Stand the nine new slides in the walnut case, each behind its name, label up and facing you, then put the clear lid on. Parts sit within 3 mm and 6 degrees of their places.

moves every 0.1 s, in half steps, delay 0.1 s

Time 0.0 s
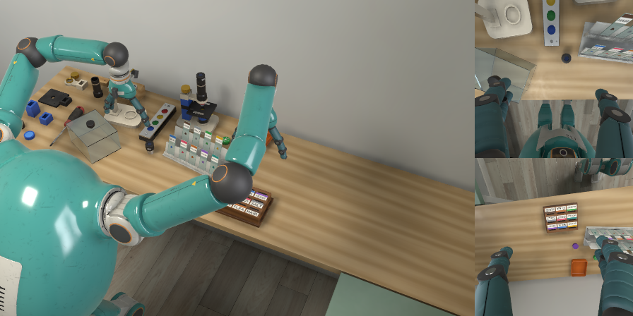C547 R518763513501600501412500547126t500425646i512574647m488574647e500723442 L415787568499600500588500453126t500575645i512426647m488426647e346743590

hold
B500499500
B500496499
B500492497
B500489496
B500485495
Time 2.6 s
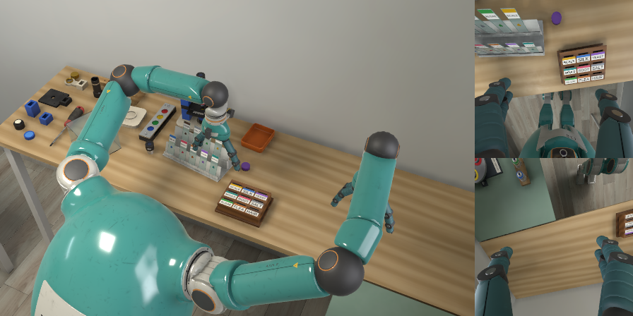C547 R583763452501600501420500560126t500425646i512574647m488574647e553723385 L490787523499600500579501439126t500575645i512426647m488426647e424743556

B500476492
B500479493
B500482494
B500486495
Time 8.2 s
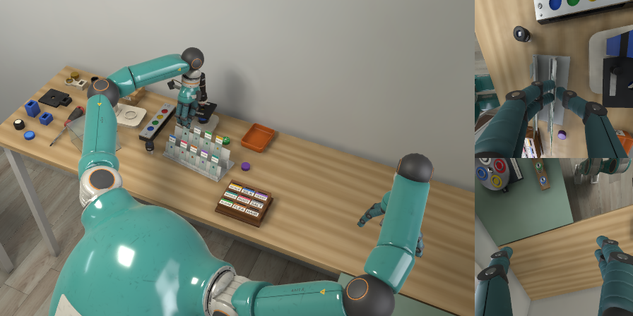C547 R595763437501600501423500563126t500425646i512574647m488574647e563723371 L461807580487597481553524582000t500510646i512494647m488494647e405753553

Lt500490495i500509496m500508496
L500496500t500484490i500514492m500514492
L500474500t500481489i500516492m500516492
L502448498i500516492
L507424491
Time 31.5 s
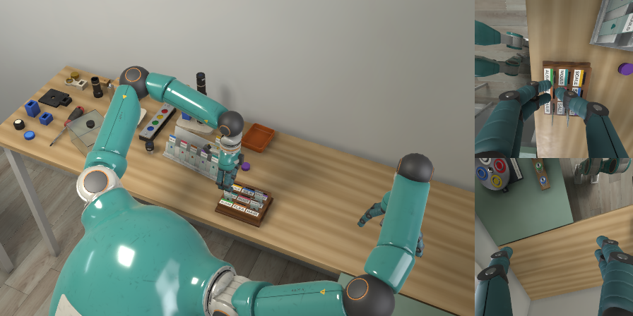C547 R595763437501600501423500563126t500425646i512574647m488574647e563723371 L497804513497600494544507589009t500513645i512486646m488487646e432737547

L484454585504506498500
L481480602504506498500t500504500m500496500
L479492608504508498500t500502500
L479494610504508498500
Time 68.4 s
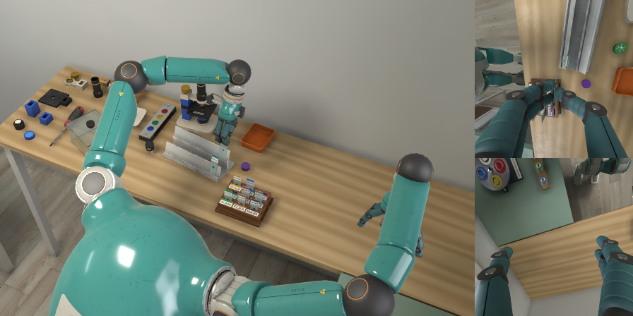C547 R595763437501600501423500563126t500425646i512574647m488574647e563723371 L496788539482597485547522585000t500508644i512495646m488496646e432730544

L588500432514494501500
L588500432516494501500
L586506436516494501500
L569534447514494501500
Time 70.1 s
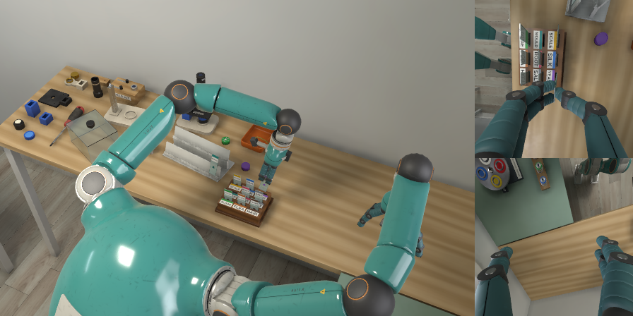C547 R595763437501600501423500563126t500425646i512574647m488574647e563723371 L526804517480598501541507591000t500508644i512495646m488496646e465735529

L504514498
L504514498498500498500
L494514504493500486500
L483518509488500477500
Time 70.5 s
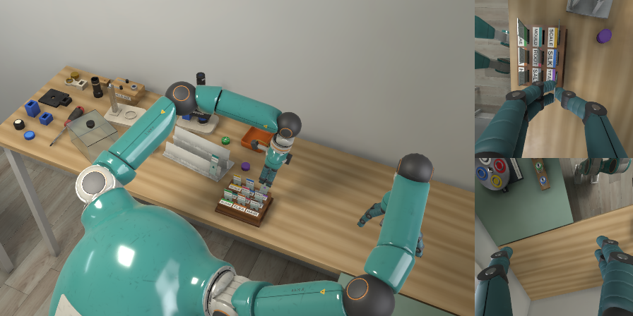C547 R595763437501600501423500563126t500425646i512574647m488574647e563723371 L526806516480598501541508591000t500508644i512495646m488496646e465736529

L479520511488500477500
L484522507491500483500
L494518502495500490500
L500510500
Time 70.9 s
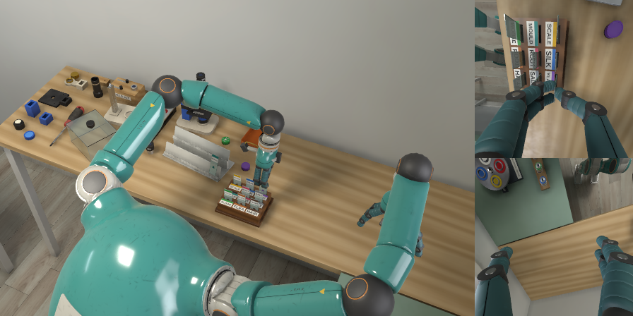C547 R595763437501600501423500563126t500425646i512574647m488574647e563723371 L523811518495600493542508590000t500508644i512495646m488496646e454737538

hold
L500502500
Le500492496
hold
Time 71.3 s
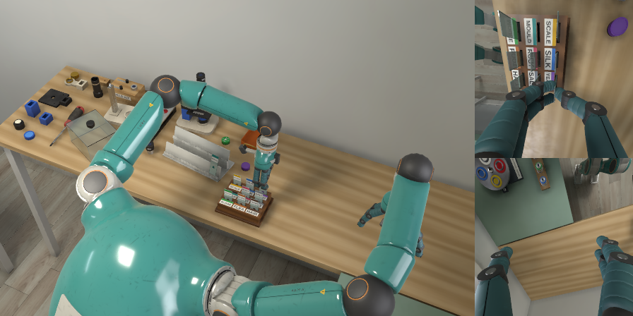C547 R595763437501600501423500563126t500425646i512574647m488574647e563723371 L523812518497600493542508590000t500508644i512495646m488496646e454738538

hold
L500502500t500487493i500511495m500512494
Lt500495498i500504498m500504498
Lt500501500i500499500m500499500
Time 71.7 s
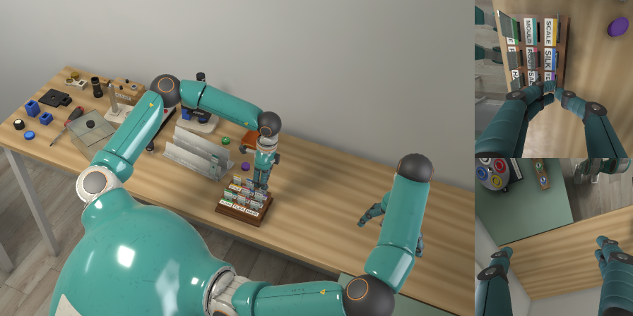C547 R595763437501600501423500563126t500425646i512574647m488574647e563723371 L523812518497600493542508590000t500508644i512495646m488496646e454737538

L500492500t500502500i500498500m500498500
L498470500t500503500i500497500m500497500
L494446504t500504500i500496500m500496500
L475434520502502500500t500513500i500486500m500485500
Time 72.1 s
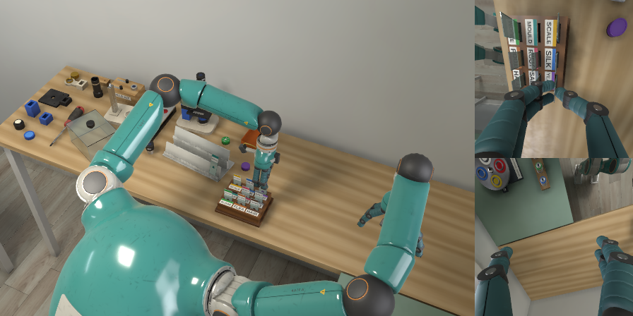C547 R595763437501600501423500563126t500425646i512574647m488574647e563723371 L523810518497600493542508590000t500511645i512493646m488493646e453736538

L452438535504506498500t500515500i500483500m500483500
L431464551504508498500t500511501
L420494560504508498500m500492500
L414510564504508500500
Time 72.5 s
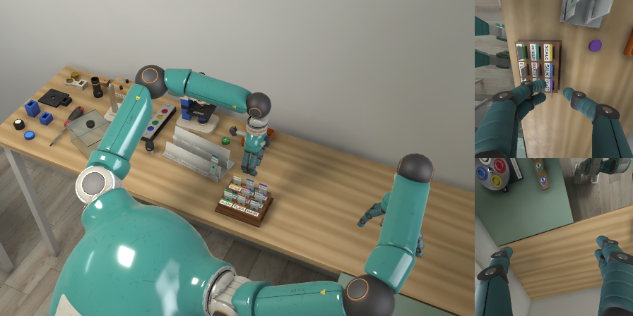C547 R595763437501600501423500563126t500425646i512574647m488574647e563723371 L514798524498600495546505589029t500524645i512478646m488478646e442730541

L414512564504508500500t500501500
L414512562504508498500e409504518
L418510560504508498500
L435508549504508500500
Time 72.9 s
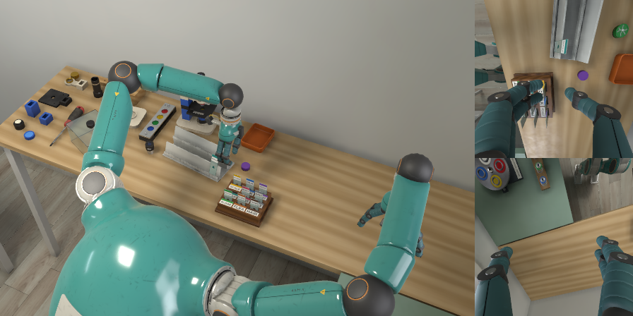C547 R595763437501600501423500563126t500425646i512574647m488574647e563723371 L496801538499600498551502586034t500526645i512475646m488475647e422732547

L452508533504506500500
L475504520
L489500509
hold
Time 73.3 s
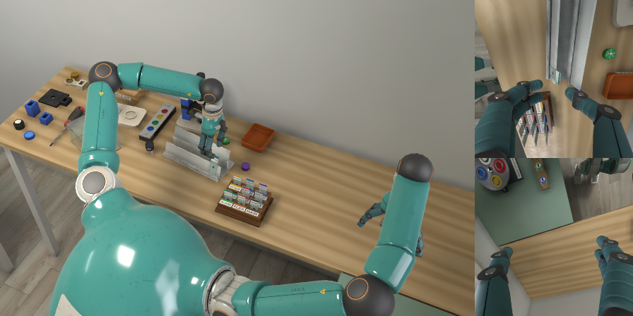C547 R595763437501600501423500563126t500425646i512574647m488574647e563723371 L485802546501600500555500584034t500526645i512475646m488475647e410733548

hold
hold
L505510508490500507500t500495500i500504500m500505500
L507520516481500513500
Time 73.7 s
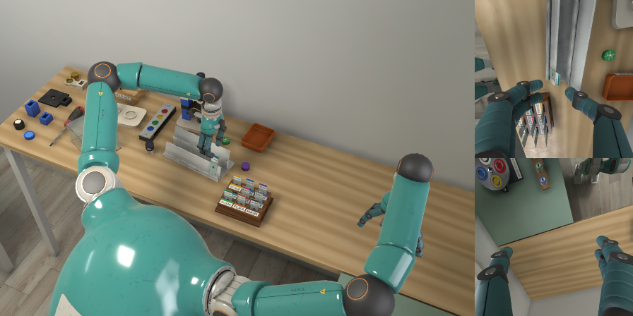C547 R595763437501600501423500563126t500425646i512574647m488574647e563723371 L484802546500600500555500584034t500526645i512475646m488475647e410733548

L509530517475500516500m500505500
L507534514473500518500t500495500i500504500m500505500
L505536510475500518500t500495500m500505500
L502534504479500513500i500504500m500505500
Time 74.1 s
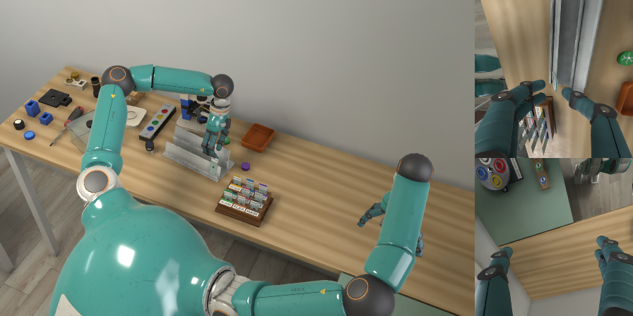C547 R595763437501600501423500563126t500425646i512574647m488574647e563723371 L486808549488597481553523582022t500520645i512480646m488481647e418738549

L498530500487500509500t500495500i500504500m500505500
L496522496t500496500m500505500
L498512498t500496500i500504500m500505500
Lt500495500i500504500m500505500
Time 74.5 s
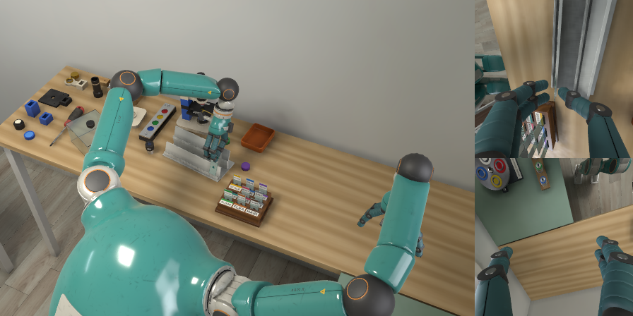C547 R595763437501600501423500563126t500425646i512574647m488574647e563723371 L485814548482595473551532579012t500515645i512484646m488487647e424743551

Lm500505500
Lt500495500i500504500m500505500
Lt500495500i500504500m500505500
Lm500504500
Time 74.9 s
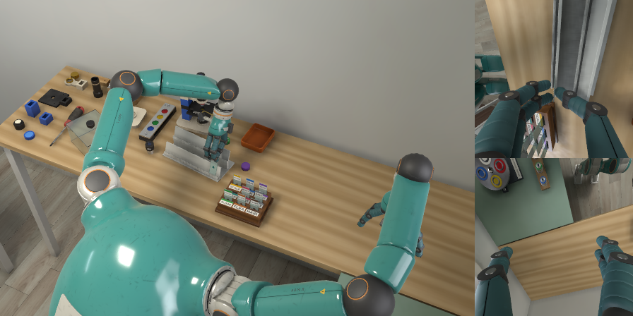C547 R595763437501600501423500563126t500425646i512574647m488574647e563723371 L485814549482595473551532580002t500509645i512488646m488492647e423743551

Lt500496500i500504501
Lt500501500i500504501m500500499
L500496500t500499499i500500499m500502499
L500474500t500493496i500504497m500507497
L500446498t500484492i500508495m500512495e497474492
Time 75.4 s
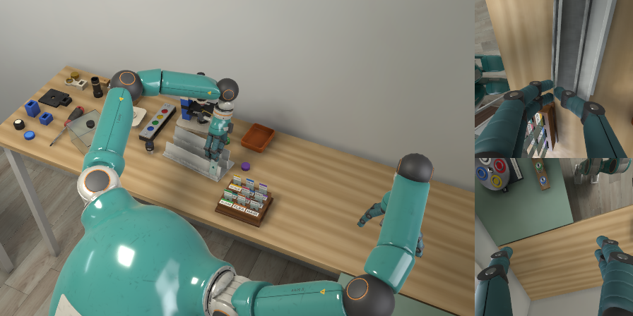C547 R595763437501600501423500563126t500425646i512574647m488574647e563723371 L485814549482595473551532580000t500509646i512491647m488493647e423743551

L500420498t500479488i500514493m500517492e495464488
L504406494502500500500i500514493e495458484
L514410475508496501500
L527428450514494503500t500481490i500514494
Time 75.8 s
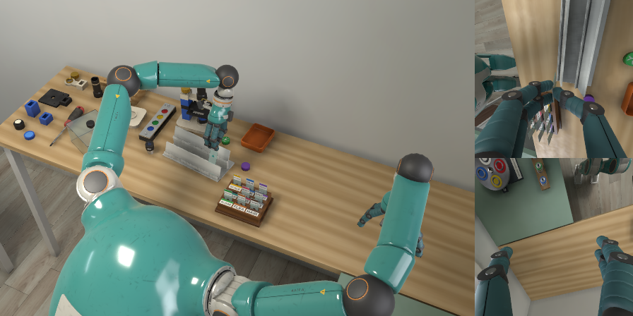C547 R595763437501600501423500563126t500425646i512574647m488574647e563723371 L486798548483595474551531580000t500506644i512491645m488495646e422736548

L539456427520492503500m500517492
L548480412524492502500
L552496406526490504500
L550508408526490504500e569464459
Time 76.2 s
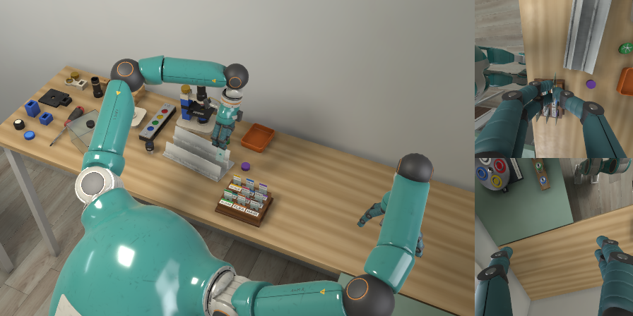C547 R595763437501600501423500563126t500425646i512574647m488574647e563723371 L493788535482598487547520586000t500506645i512491646m488495647e429728543

L541536429520492503500
L527562454512494501500
L512568477
L504554494502500500500
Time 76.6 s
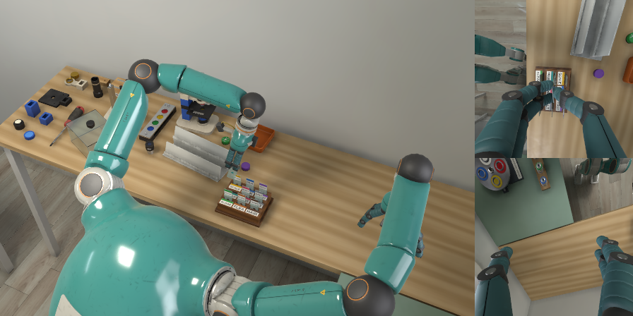C547 R596763437501600501423500563126t500425646i512574647m488574647e563723371 L502795519480598501541508591000t500506645i512491646m488495647e442724537

L500532500
L500514500
hold
hold
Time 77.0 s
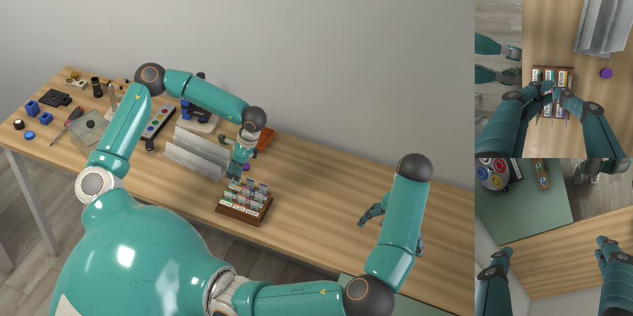C547 R595763437501600501423500563126t500425646i512574647m488574647e563723371 L502802519480598502541507591000t500506645i512491646m488495647e444727538

hold
L502502498498510500500
L502506496494520502500
L502508496494518502500
